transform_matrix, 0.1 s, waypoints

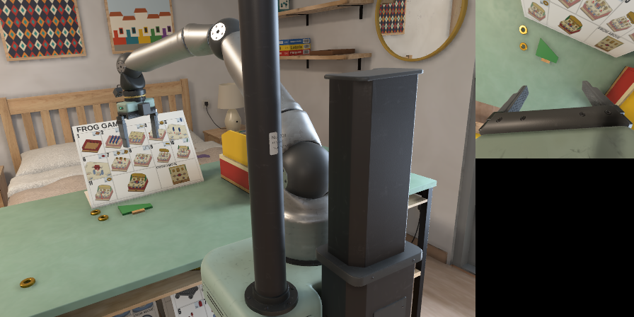R 625 195 242, -1 -1 -100, 49 -87 0, 110. Base. Camera -518 408 502, 86 -41 -29, -45 -89 -7
matrix: 0.874 0.487 -0.010 0.625 0.486 -0.874 -0.008 0.195 -0.012 0.002 -1.000 0.242; gripper: 0.110
base: 0.000 0.000 0.000

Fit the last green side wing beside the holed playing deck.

matrix: 0.945 0.327 -0.002 0.641 0.327 -0.945 -0.005 0.233 -0.004 0.004 -1.000 0.205
